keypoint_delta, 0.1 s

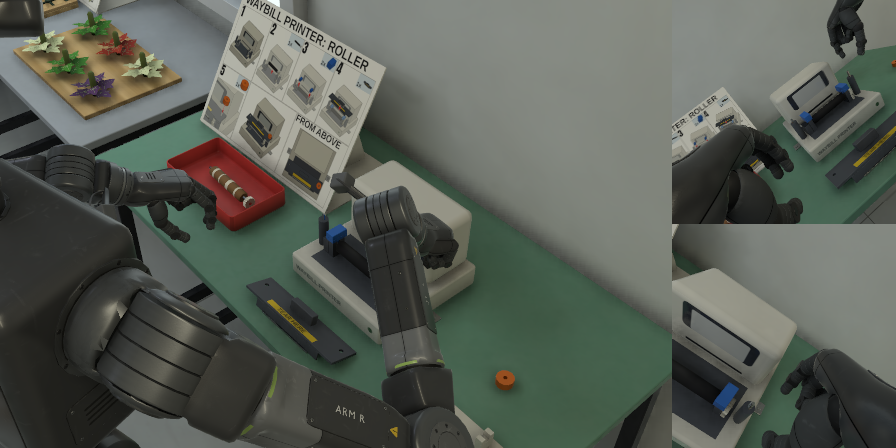R 112 895 910, -8 99 11, 73 -2 68, 28, tips 15 17 124, 15 76 125, 7 44 74, -10 40 66, -21 39 59. L -233 903 1009, 35 94 7, -84 34 -42, 29, tips 15 -26 124, 23 -70 125, 6 -70 125, -10 -40 65, -21 -39 59. Base. Camera 1052, 0 66 75, 100 1 0

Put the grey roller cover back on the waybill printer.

R526498478503501485497501503t500500500i500500500m500500499r500500500l500500500 L526511477505498503495502497t501493499i500503500m500503500r500500500l500499499 B500500500
